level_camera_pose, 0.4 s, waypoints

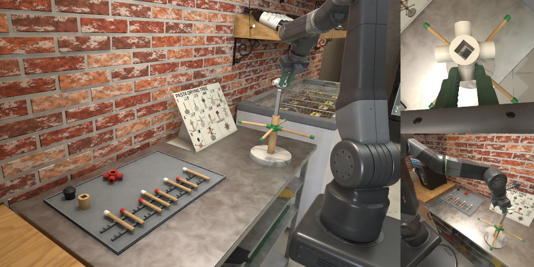R 365 215 1220, -11 89 44, 97 0 24, 20. Base. Camera 577, 2 35 94, 100 -5 0
R591554555489589544597500524020 B500500500

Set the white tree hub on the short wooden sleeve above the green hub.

R591574555489589544597500524000
